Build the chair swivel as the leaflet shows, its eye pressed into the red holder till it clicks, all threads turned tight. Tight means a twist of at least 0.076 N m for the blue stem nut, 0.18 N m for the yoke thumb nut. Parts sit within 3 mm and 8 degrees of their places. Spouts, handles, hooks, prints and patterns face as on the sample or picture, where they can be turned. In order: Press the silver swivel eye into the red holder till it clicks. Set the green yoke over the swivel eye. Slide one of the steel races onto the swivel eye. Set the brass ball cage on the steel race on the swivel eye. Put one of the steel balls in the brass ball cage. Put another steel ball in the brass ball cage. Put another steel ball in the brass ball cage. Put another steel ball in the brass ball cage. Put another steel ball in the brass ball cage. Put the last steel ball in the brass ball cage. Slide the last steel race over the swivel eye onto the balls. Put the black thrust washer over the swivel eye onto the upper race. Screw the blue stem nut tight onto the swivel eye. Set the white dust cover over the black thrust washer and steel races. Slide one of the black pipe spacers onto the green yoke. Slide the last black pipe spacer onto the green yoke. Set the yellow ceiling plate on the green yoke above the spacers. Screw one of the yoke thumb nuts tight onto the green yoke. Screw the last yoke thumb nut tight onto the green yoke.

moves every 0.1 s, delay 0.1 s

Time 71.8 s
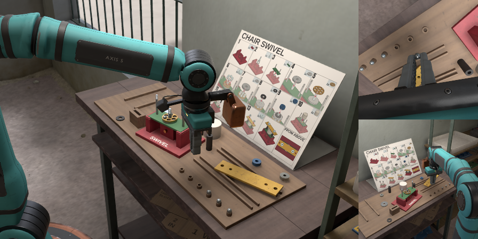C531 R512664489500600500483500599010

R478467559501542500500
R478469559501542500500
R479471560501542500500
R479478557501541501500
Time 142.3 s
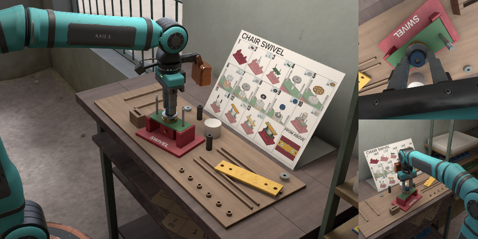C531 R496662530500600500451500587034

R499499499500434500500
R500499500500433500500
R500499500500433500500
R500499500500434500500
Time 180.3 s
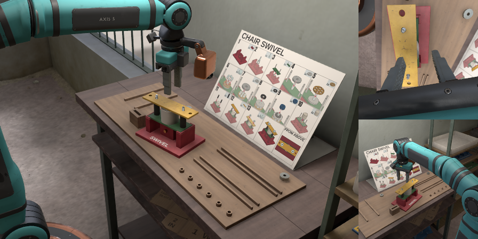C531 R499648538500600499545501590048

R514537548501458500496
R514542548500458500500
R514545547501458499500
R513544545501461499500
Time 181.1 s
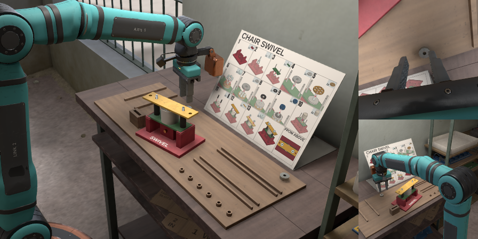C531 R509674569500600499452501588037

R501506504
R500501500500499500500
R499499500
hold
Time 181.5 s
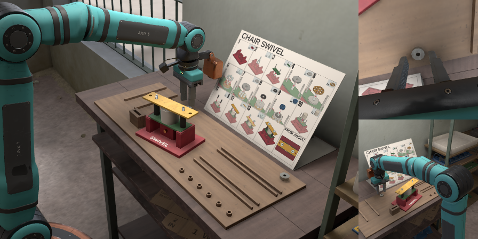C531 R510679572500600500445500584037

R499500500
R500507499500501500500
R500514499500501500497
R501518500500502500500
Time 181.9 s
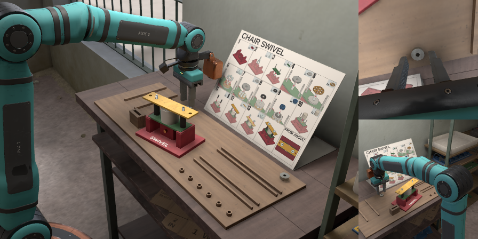C531 R510679572500600500445500584037

R500516500
R500510499
hold
hold
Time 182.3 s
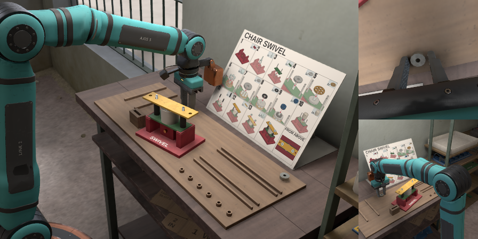C531 R510685572500600500447500585034

R499499500500500500484
hold
hold
hold
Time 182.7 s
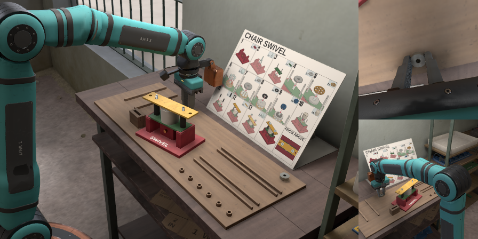C531 R510686572500600500447500585024

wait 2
R499488492500489500490
R498476484500478500500
R497468475500466499500
R497467471500459499500
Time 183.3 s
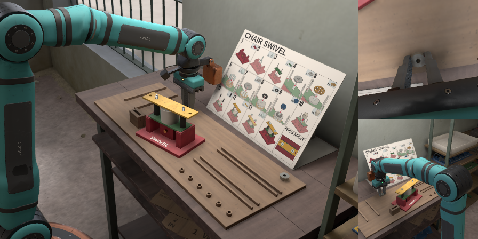C531 R510682570500600500437500578023

R497470469500454500500
R497471468500453500500
R497472467500453500500
R497471467499453500500
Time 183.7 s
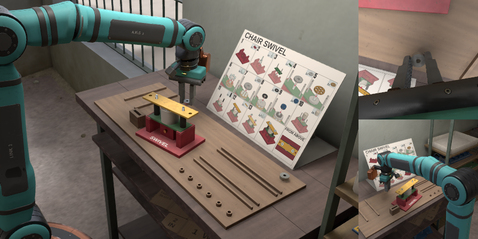C531 R509672560500600500406500535023

R497472467499453500500
R497473468499453500500
R497473468499453500500
R497474467499452500500
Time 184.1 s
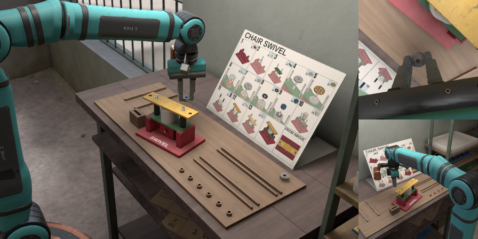C531 R508662548500600500402500478023

R497475467499452500500
R497476467500453500500
R496477468500453500500
R496480468499453500500
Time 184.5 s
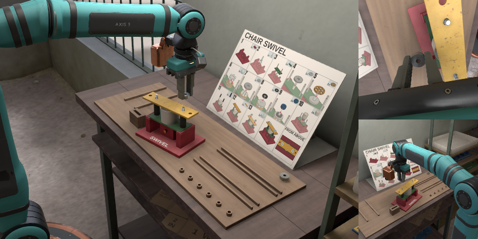C531 R507653536500600500431500427023

R497484468499453499500
R497489469499454499500
R497500474499461500500
R498510480499471500500
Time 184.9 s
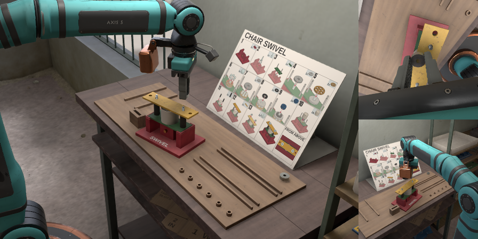C531 R506647525500600501482501402023

R498511489499484500500
hold
hold
hold
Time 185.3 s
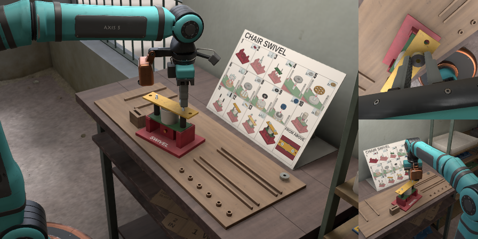C531 R506651520500600500509500400023

R499501499
R499504499
R499507500
R499509500
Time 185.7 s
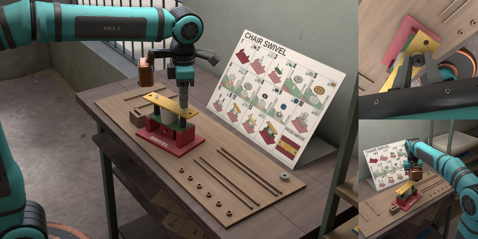C531 R506652520500600500509500400023

R499507500
hold
hold
R499501500500521500500
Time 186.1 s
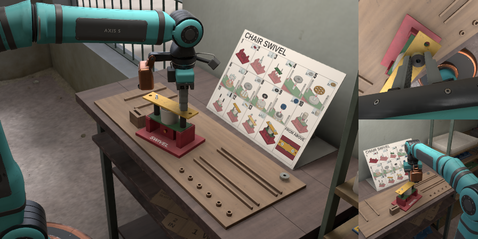C531 R506654520500600500509500400023

R499501500501543500500
R499501500501558500500
R499501500501562500500
R499501500501563500500
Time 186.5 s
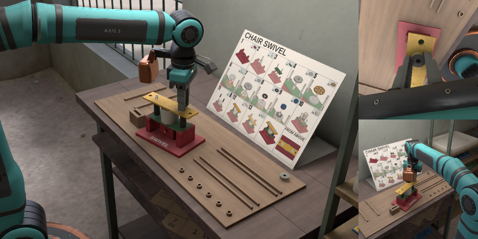C531 R506654520500600500460500408023

R499501500501564500500
R499501500501564500500
R499501500501563500500
R499501500500563499500
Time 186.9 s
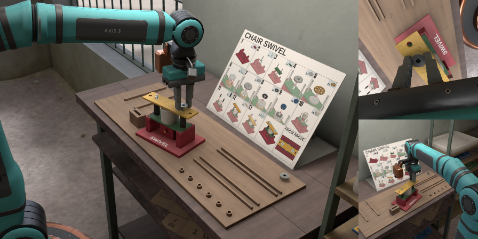C531 R506654520500600500404500472023

R499501500500563499500
R499500500501564500500
R499500500501564499500
R499500500500564499500
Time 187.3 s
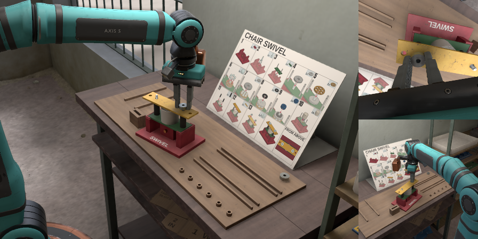C531 R506654520500600500408500538023

R499500500500563500500
R499500500500563500500
R499500500500563500500
R499500500500564499500
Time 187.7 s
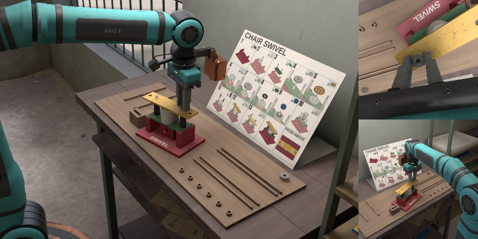C531 R506654520500600500461500592023

R499500499500564499500
R499500499500563500500
R499500500500563500500
R499500500500563500500
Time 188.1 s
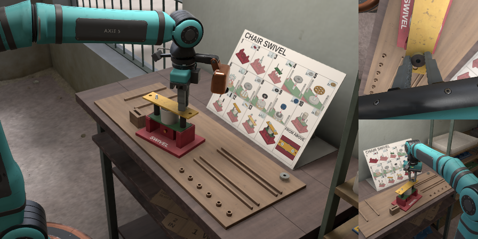C531 R506654520500600500537500593023

R499500500500564500500
R499500500500564500500
R499500500500564500500
R499500499500563500500
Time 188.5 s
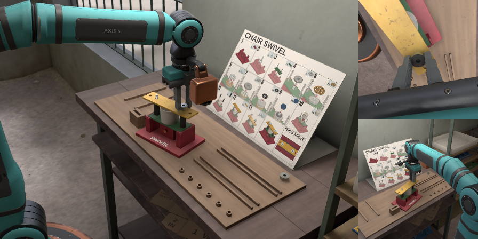C531 R506654520500600500595500531023

R499500499501563500500
R499500499501563500500
R499500500500564500500
R499500500500564500500
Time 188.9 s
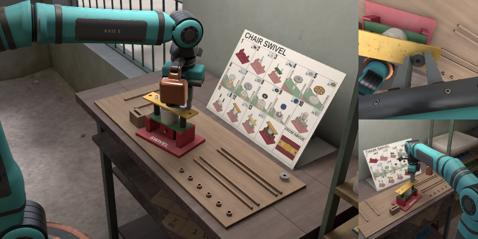C531 R506654520500600500590500456023

R499500500500560500500
R499500500501542500500
hold
hold
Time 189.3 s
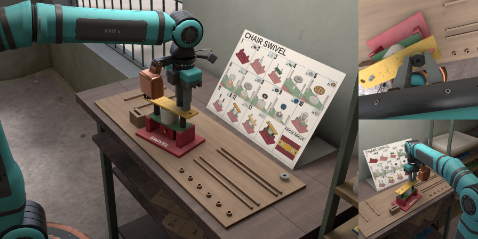C531 R506654520500600500554500416023

hold
hold
R499499500500500500500
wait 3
R499499500500500500510
hold
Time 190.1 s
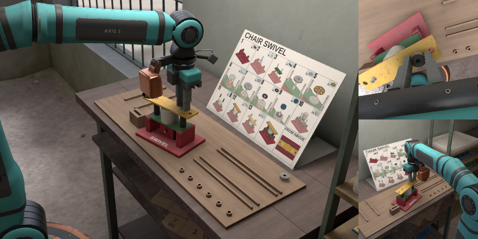C531 R506654520500600500553500415023

hold
hold
R499499499500492499500
R499499499500471499500
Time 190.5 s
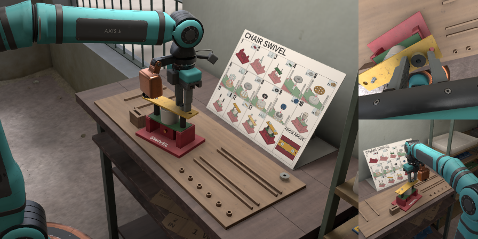C531 R506654520500600500553500415033

R499499499500450500500
R499499500500438500500
R499499500500434500500
R499499500500434499500
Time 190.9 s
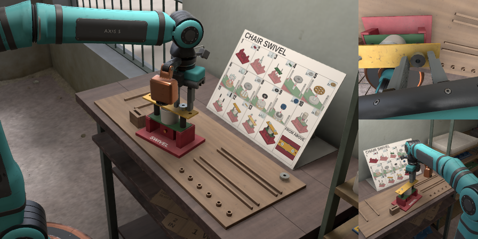C531 R506654520500600500591500459033

R499499500500433499500
R499499500500433499500
R499499500499433500500
R499499499499434500500
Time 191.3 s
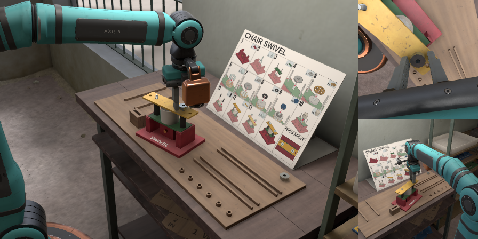C531 R506654520500600500592500539033

R499499499500434499500
R499499499500434499500
R498498500500433499500
R498499500500433500500
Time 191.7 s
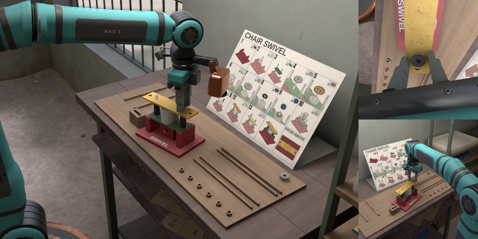C531 R506654520500600500534500594033

R499499500500434500500
R499499499500434500500
R499498499500434500500
R499498500500433500500
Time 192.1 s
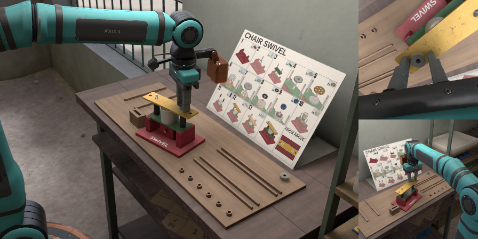C531 R506654520500600500454500589033

R499499500500433500500
R499499500500433500500
R499499499500434500500
R499499499500434500500
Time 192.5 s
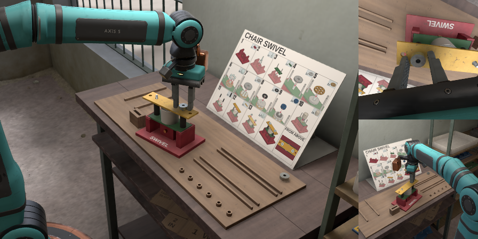C531 R506654520500600500404500527033

R499499500500434500500
R499499500500433500500
R499499500500433500500
R499499500500434500500
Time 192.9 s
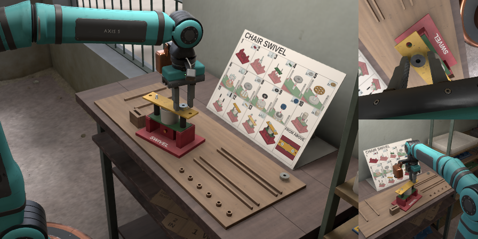C531 R506654520500600500415500447033

R499499500500434500500
R499499500500434500500
R499499499499442500500
R499498499499463500500
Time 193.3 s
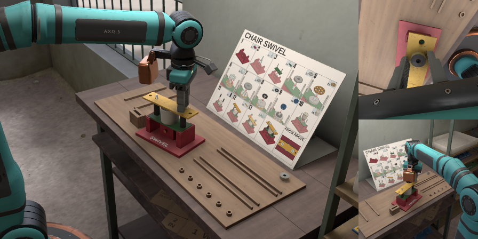C531 R506654520500600500480500402033

hold
R499499500500496500500
R499499500500500500485
hold
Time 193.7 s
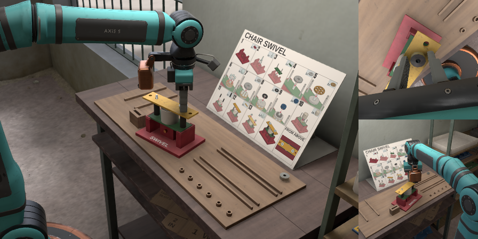C531 R506654520500600500503500400033

hold
hold
R499499500500508499500
R499499500500529500492
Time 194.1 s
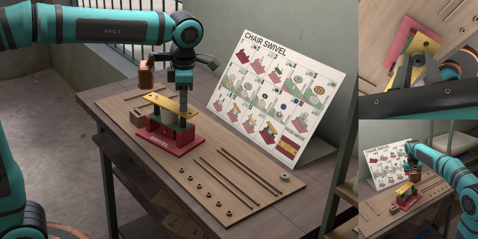C531 R506654520500600500502500400024

R499499500501550500500
R499499499501563500500
R499499499500560500500
R499499499500547500500
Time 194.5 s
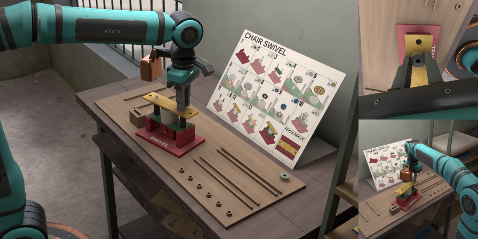C531 R506654520500600500438500421024

R499499500500533500500
R499499499501525500500
R499499499500522500500
R499499499500522500500
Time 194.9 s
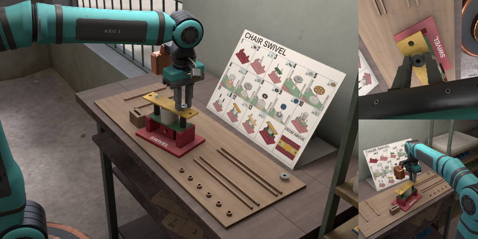C531 R506654520500600500416500446024

R499499500500527500500
R499499500500541500500
R499499499501555500500
R499499499501564499500
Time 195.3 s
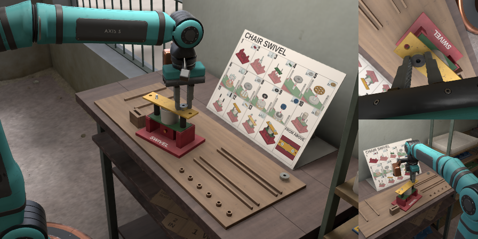C531 R506654520500600500401500484024

R499499499500566500500
R499499499500566500500
R499499500500566500500
R499499499501567499500
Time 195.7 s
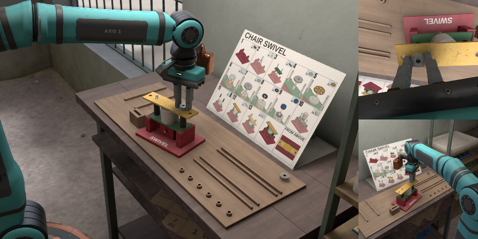C531 R506654520500600500420500560024

R499499500500567500500
R499499500500567500500
R499499500500561500500
R499499500501547499500
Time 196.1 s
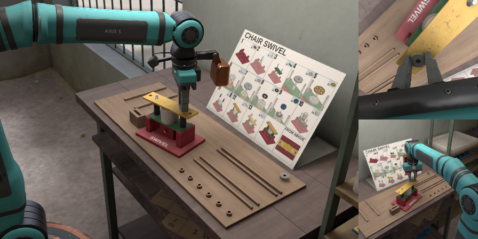C531 R506654520500600500490500599024

R499499500500533500500
R499499500500525500500
R499499500500522499500
R499499500500522499500
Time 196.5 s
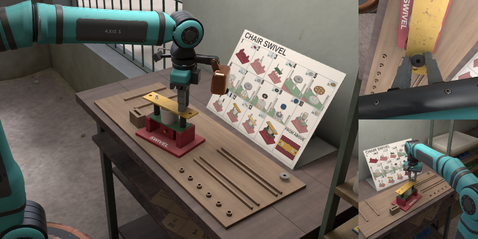C531 R506654520500600500532500595024

R499499500500527500500
R499499500501541500500
R499499500501555500500
R499499500500564500500
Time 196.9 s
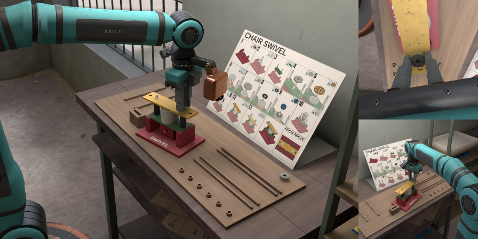C531 R506654520500600500567500574024

R499499500500566500500
R499499500500566500500
R499499500501561500500
R499499500501547500500
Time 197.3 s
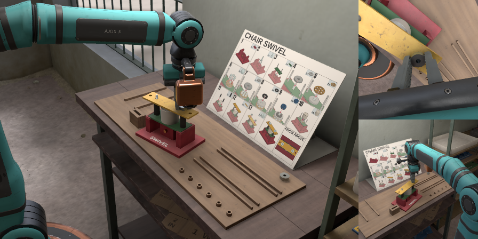C531 R506654520500600500600500503024

R499499500500533500500
R499499500500525500500
R499499500500522499500
R499499500501522499500
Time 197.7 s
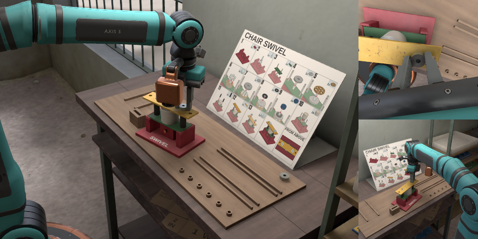C531 R506654520500600500592500461024

R499499500501528500500
R499499500500542500500
R499499500500547500500
R499499500500534500500
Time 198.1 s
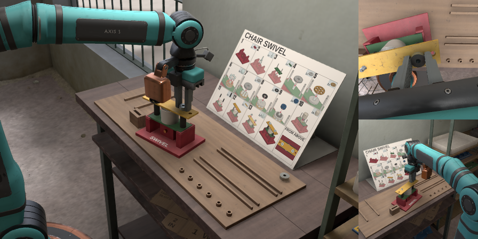C531 R506654520500600500569500428024

hold
hold
hold
hold
R499499500500500499510
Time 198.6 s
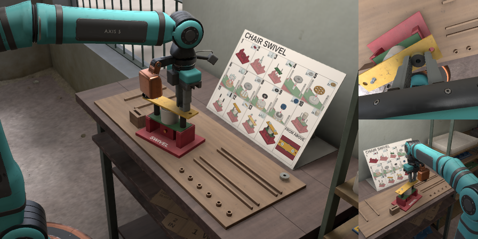C531 R506654520500600500552500415024

R499499500500500499509
hold
hold
R499498499500491500500
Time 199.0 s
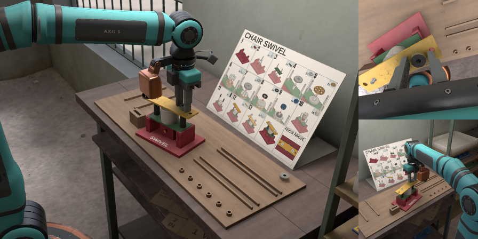C531 R506654520500600500552500415033

R499498499500470500500
R499499499500450500500
R499499500500438500500
R499499500500434500500
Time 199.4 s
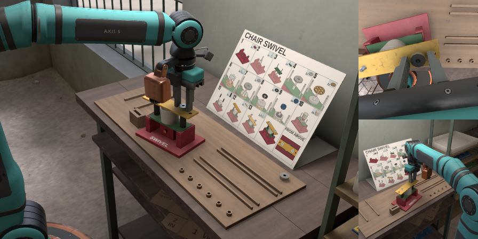C531 R506654520500600500581500441033

R499499500500433500500
R499499500500433499500
R499499500500434499500
R499499500500434499500
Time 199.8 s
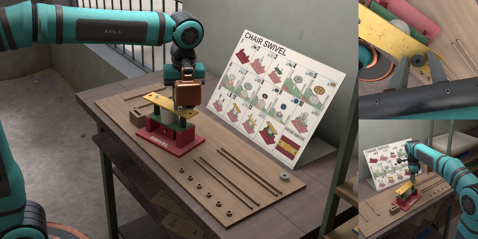C531 R506654520500600500598500520033

R499499499499434499500
R499499499499433499500
R498498499500433499500
R498498500500433500500
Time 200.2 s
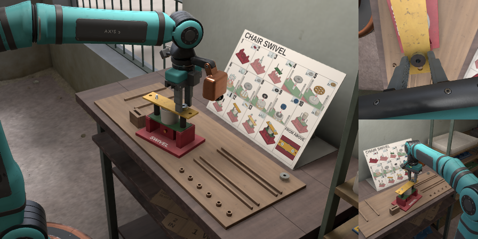C531 R506654520500600500552500585033

R499499500500434500500
R499499500500434500500
R499499499500434500500
R499499499500433500500
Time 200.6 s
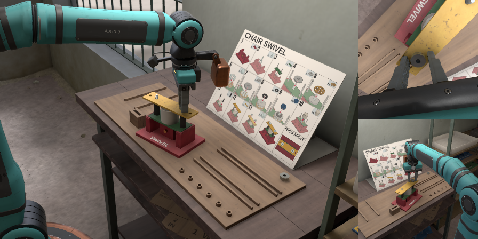C531 R506654520500600500464500593033

R499499500500433499500
R499499500500433499500
R499499500500434500500
R499499499500434500500
